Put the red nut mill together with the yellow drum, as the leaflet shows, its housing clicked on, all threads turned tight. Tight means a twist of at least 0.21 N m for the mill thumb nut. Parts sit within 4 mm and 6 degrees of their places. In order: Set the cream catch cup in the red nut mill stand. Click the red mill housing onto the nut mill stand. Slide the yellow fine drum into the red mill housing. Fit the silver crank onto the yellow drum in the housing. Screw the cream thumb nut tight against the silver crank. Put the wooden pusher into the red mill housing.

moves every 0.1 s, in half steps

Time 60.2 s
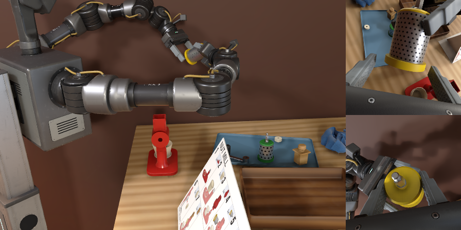C524 R526585605465500594566571525055e525587479 L516596610556570456442495419090e412552643

hold
L499498502
L500498500500500500460
L500498500500500500460
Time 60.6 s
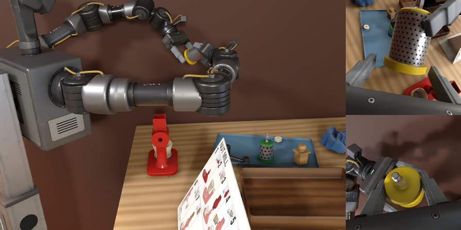C524 R526585606465500594566570525055e525587479 L517596609556570456442495419090e413553642

L500500500500500500460
L499498502500500500460
L499500502500500500460
L499500502500500500490
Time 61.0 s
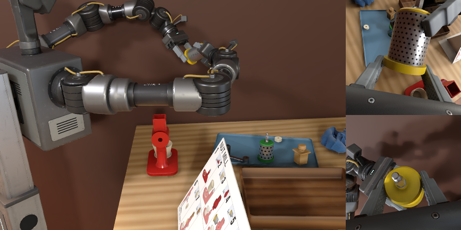C524 R526585606465500594566570525055e525587479 L517596609556570456441495419064e413553642

L500500500500500500490
L500498500500500500490
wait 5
R498500499500500500525
hold
hold
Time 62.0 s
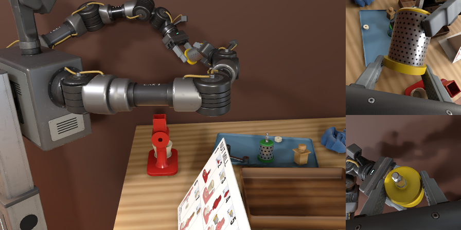C524 R526585605466500594567570525055e525587479 L517596609555570455441495419064e413553642

hold
hold
hold
hold
hold
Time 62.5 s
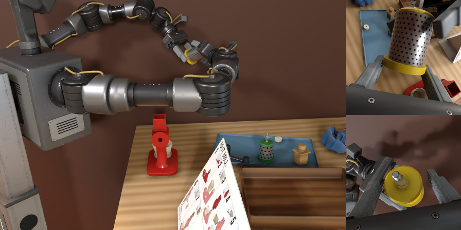C524 R526585605465500594566571525080e525587479 L517596609555570456441495419064e413553642

R506500485
R512500465
R521500441
R528502424
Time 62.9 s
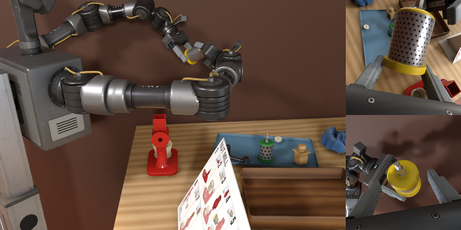C524 R529585598466500594566571525080e524587473 L517596609555570455441495419064e413553642

R532522425492498494500
R536548437482496488466e488484465
R539584457471496478500e495476489 L499500502
R542616471462494471500e503470514
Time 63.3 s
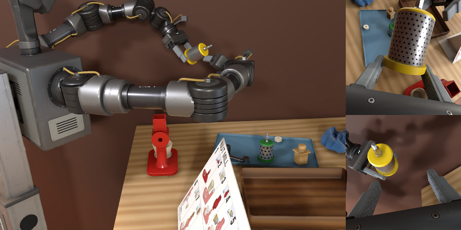C524 R538599583464519592574565516073e521585464 L517596609555570456441495419064e413553642

R543628473456494469500
R546628471452496467500
R546626468453494465500
R547628467453494465500
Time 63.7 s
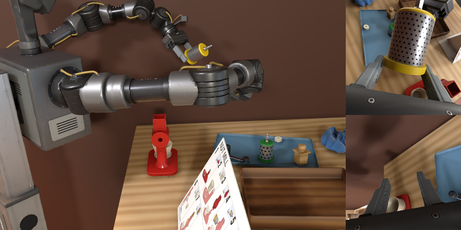C524 R548628577470556577588548500046e523579472 L517596609555570456441495419064e413553642

R549626468453496465500e510470560
R549626468453496465500e508476569
R550624466453494465500e509496574
R550620466455494467500e509520574
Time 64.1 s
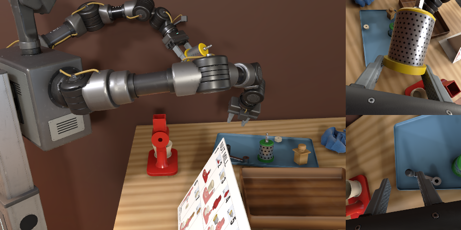C524 R557651570482581556596527492046e526575486 L517596609556570456441495419064e413553642

R550620466455496467500e508530573
R545608470458496469500e506536569
R533582477468496476500e502532557
R519552486481498485500e501522534
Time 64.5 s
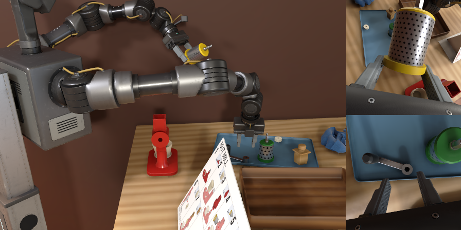C524 R567675563500596528600503492046e527582501 L517596609555570456441495419064e413553642

R509524494491500492500e496512519
Re498504506
hold
hold
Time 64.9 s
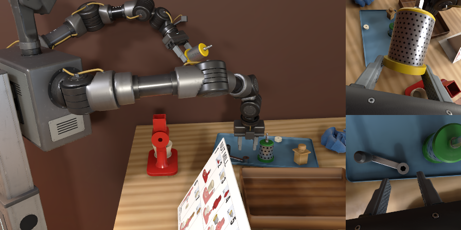C524 R568677563502597526600500491046e527584503 L517596609555570456441495419064e413553642

R498516506
R499536512498500499500
R500550514
R501554516
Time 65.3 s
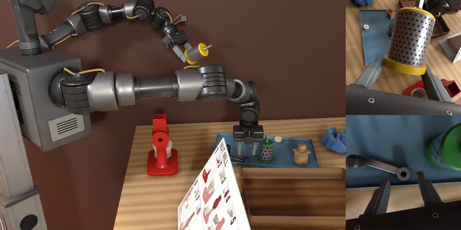C524 R568685565502597525600500491046e526588507 L517596609555570456441495419064e413553642

R501548513
R499536509
R499518504
R499506502
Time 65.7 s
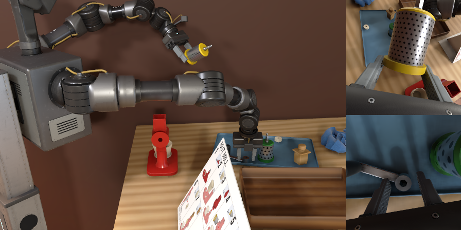C524 R568692567502597525600500492046e526594511 L517596609555570456441495419064e413553642

hold
R500500500500500500460
R500498500500500500460
R498498499500500500460
hold
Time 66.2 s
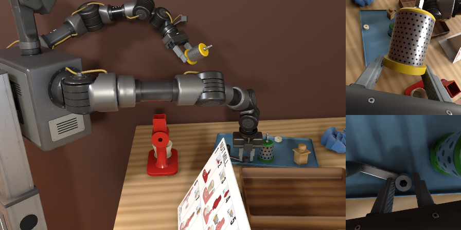C524 R568692567502597525600500492032e526594510 L517596609555570456441495419064e413553642

R500500500500500500469
hold
hold
hold
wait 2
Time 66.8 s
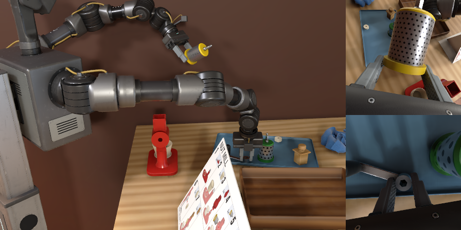C524 R568692567502597525600500492027e526594511 L517596609555570456441495419064e413553642

Le494490501
hold
Le491480499
Le491478496
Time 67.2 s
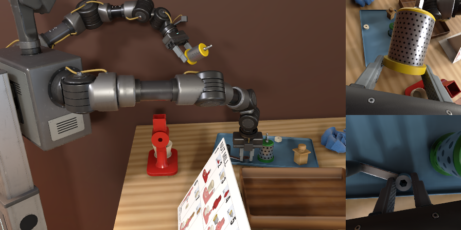C524 R568692567502597525600500492027e526594511 L517596609555570456441495419064e412550642

R500488500 L503498492492504497500
R500470500 L513496477476514493500
R499458502 L522494464462522491500
R499454502 L527494453454528490500
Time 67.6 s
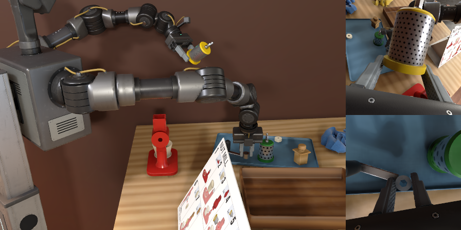C524 R568685567503597525600500491027e526591509 L520595603552557436432483429064e414557642

R500464500 L518502442465528498500
R501482498 L497516430491526513500
L482520431519526518500e535478425
L474516453541532511500
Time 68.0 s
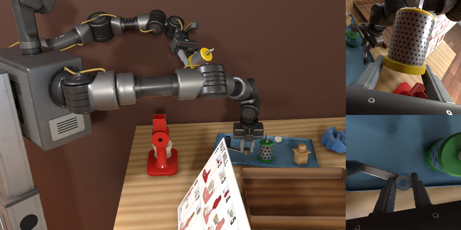C524 R569682567502597525600500492027e526588508 L519598590532561427420476445064e423563631

L473506484554538499500
L477496509560542488500
L481494524556540483500
L488498518532526488500
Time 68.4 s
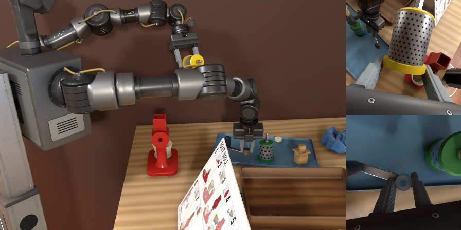C524 R568682567502597525600500492027e526588508 L515598591521583447407500464064e426553615

hold
hold
hold
hold
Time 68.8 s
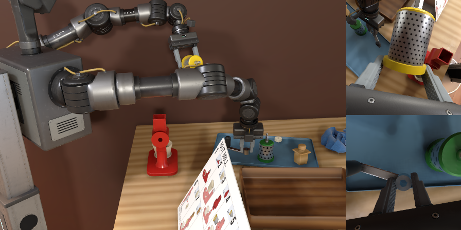C524 R568682567502597525600500492027e526588508 L515599592520584450405503468064e426552614

hold
hold
hold
R498498499 L497498501
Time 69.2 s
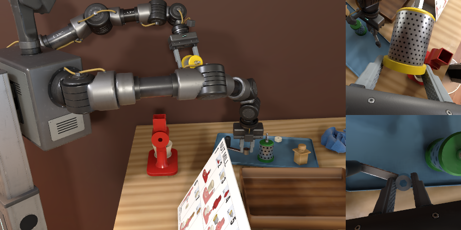C524 R568682567502597525600500492027e526588508 L515599592520584450405503468064e426552614

hold
hold
hold
L493524500498494506500
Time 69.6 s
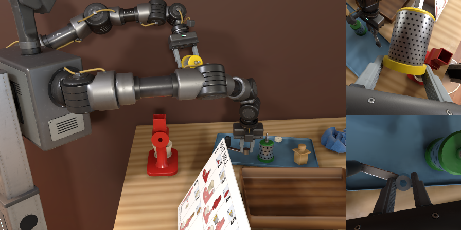C524 R568682566502597525600500491027e526588508 L514599592520584450406503467064e426552614

L486554503496488512500
L473586508499488509500
L461604514501492498500e469484563
R499498502 L449606521509500480500e452476581
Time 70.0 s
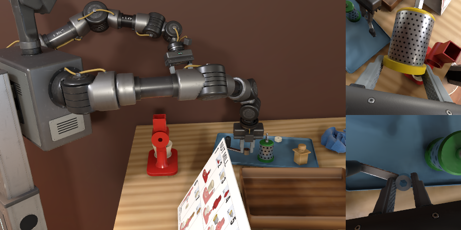C524 R569682566502597525600500492027e526588508 L508619594521585452408501460064e423551623

L440596527516510463500e444482592
L429590533528522456500e443492590
L422592536536530459500e451506578
L425592536539532464500e462522566
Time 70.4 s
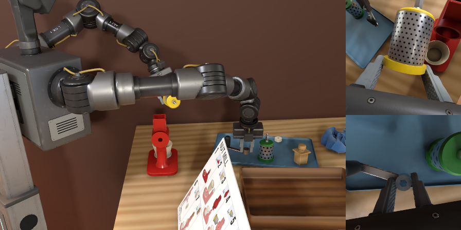C524 R568681567502597525600500492027e526588508 L493639601541584465409536481064e411550642

L434590532540530470500e472538558
L455588515528520480500e492554540
L479584495513510492500e510570524
L494560474504502508500e527556497
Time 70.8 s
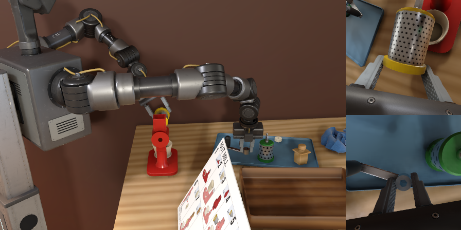C524 R568681567503597525600500491027e526588508 L485658603547584473412548500064e409561651

L498534457502500518500e536524469
L500512451500500522500e537498453
L497502454499500519500
L497498473501500513500
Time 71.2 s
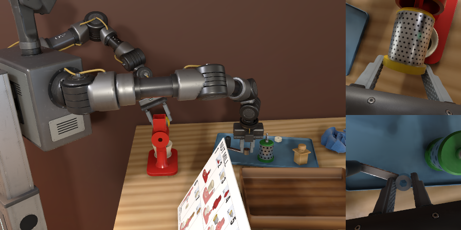C524 R569682566502597525600500491027e526588508 L485661595535590474407536500064e417564643

L498498492
hold
L499500502497500501500
hold
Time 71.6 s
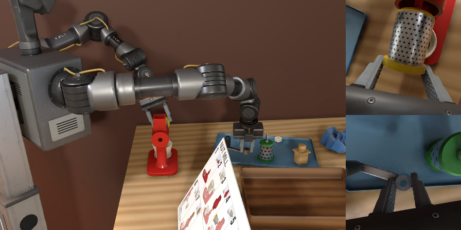C524 R568682567502597525600500492027e526588508 L485661594533591474406534500064e418564641

hold
hold
hold
L497498493501500498500
L499498487501500496500
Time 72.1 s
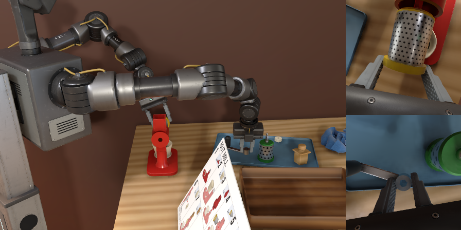C524 R568682567502597525600500492027e526588508 L484661593533591474406534500064e418564641

L501498488498500492500
L500500493499500487500
L499500494500500486500
L501498496500500486500
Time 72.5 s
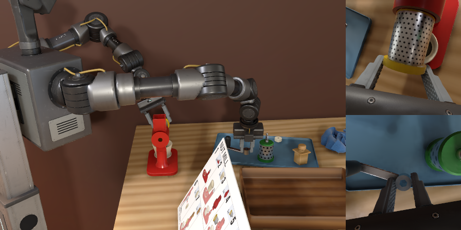C524 R568682567502597525600500492027e526588508 L485661591541588474409542500064e417565643

L500498493499500487500
L500498493499500487500
hold
L500500500499500497500
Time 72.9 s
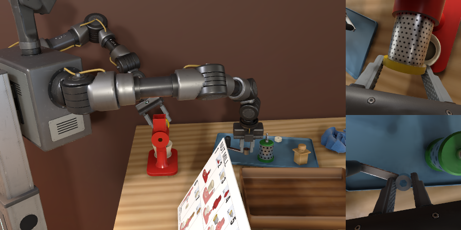C524 R568682566502597525600500492027e526588508 L485661590548584474413549500064e416566645

hold
hold
L499498487
L499498477
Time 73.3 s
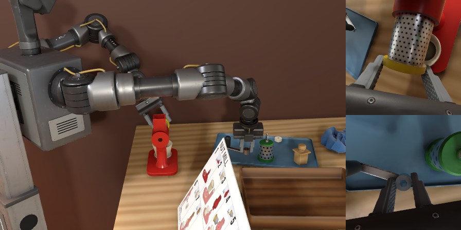C524 R568682567502597525600500492027e526588508 L485661590548584473413550500064e416566645

L500500468
L501500464
L501500464
L499500466e518494471
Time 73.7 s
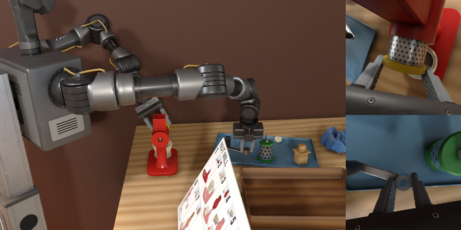C524 R568682566502597525600500491027e526588508 L485661583548584473413550500064e419566640

L500500468e515494474
L499500470
L499500477
L499500484
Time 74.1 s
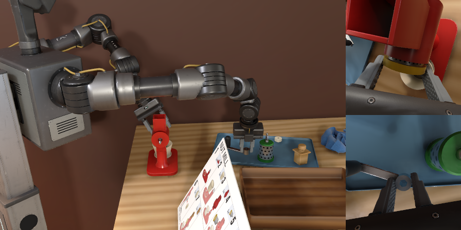C524 R568682566502597525600500492027e526588508 L485661576548584474413550500064e422566636

L500500493
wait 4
L501500498
hold
hold
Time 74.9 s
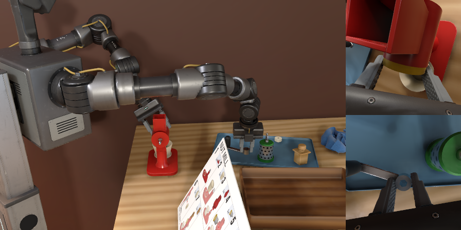C524 R568681567502597525600500492027e526588508 L485661575548584473413550500064e422566635

R492482497502496497500
R485462494506490492500
R469434488510480482500e502450419
R455416484515472474500e497446391
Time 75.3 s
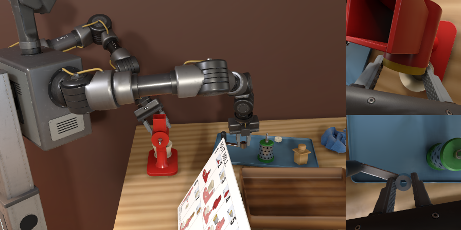C524 R564671565510595531599489502027e527582498 L485661575548584473413550500064e422566635

R440426478521464466500e490464374
R429448476524456458500e481492368
R419468476526450455500e473532363
R412476476528448452500
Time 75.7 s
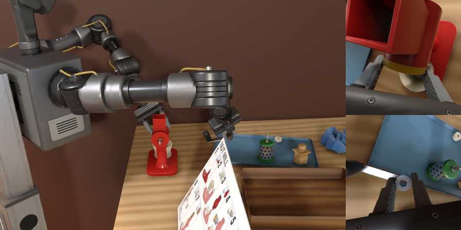C524 R547660560525581553584455529027e523580470 L485661575548584473413550500064e422566635

R410482472530448450500
R407484473530448450500
R404486473530446450500
R404486473530446450500
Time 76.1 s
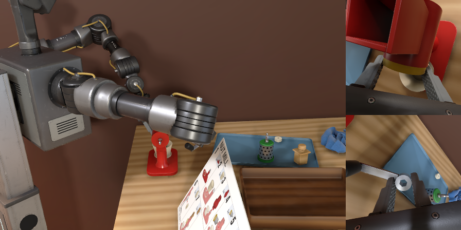C524 R527657554526557578545422542027e511591444 L485661575548584473413550500064e422566635

R404488470530446450500
R402490469531446448500
R401492468532446447500
R399496467532446447500
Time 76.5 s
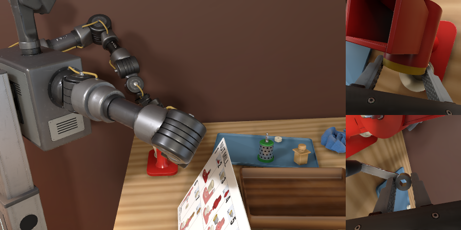C524 R506654548509531595495405531027e502594432 L485661575548584474413550500064e422566635

R399504467530446450500
R397512466527446450500
R409522469525454457500
R431526477520464468500e510518517
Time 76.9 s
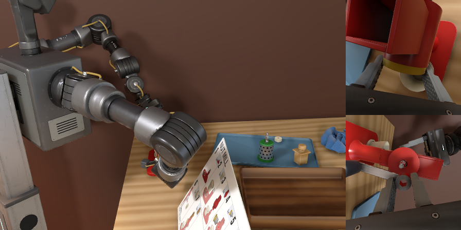C524 R486657541483514598456410505027e502596432 L485661575548584474413550500064e422566635

R461520486510478482500
R485510494503492495500
hold
R500500500
hold
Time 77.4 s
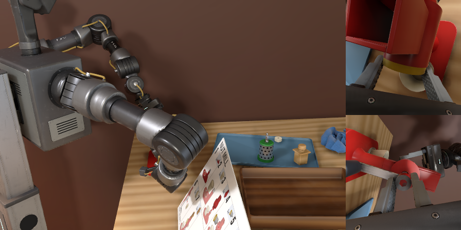C524 R483659540478512597451413500027e503598434 L485661575548584474413550500064e422566635

hold
hold
R501502498
hold
R500500500
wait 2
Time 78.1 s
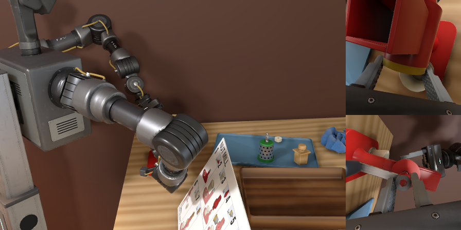C524 R483659540478512597451413500027e503598434 L485661575548584474413550500064e422566635

R500500510
R498500520501500498500
R499498526
R499498526
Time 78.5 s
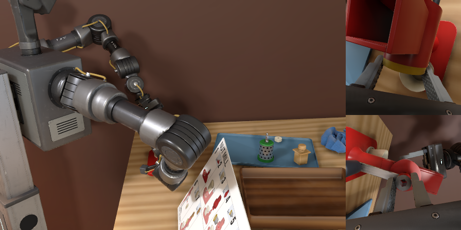C524 R483659545478512597451413499027e505600436 L485661575548584474413550500064e422566635

R499498523
R500500517
R500500510
hold
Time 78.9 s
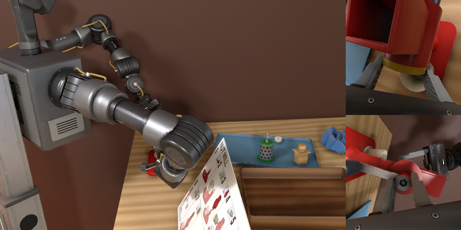C524 R483659548478512597451413499027e507602439 L485661575548584474413550500064e422566635

hold
hold
R501498506
R501498513
R500498514
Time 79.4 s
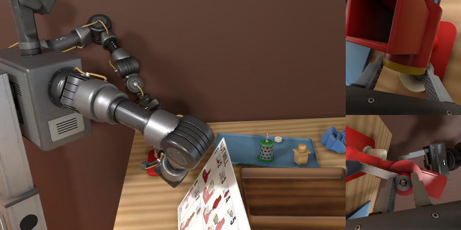C524 R483659550478512597451413500027e507602440 L485661575548584473413550499064e422566635

R501500513
hold
R501500503
hold
hold
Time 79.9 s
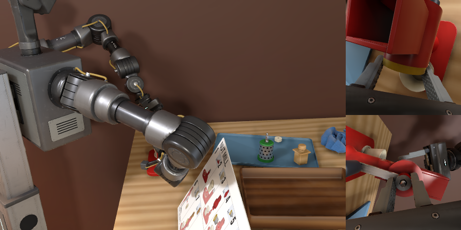C524 R483659551478512597451413499027e508603441 L485661575548584474413550500064e422566635

R501498503498500499519
hold
R500500500
hold
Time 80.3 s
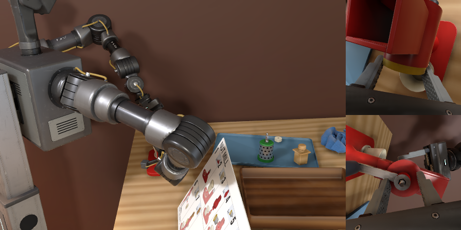C524 R483658551478513597450413500046e508603441 L485661575548584473413550500064e422566635

hold
hold
L501500498500500500520
hold
hold
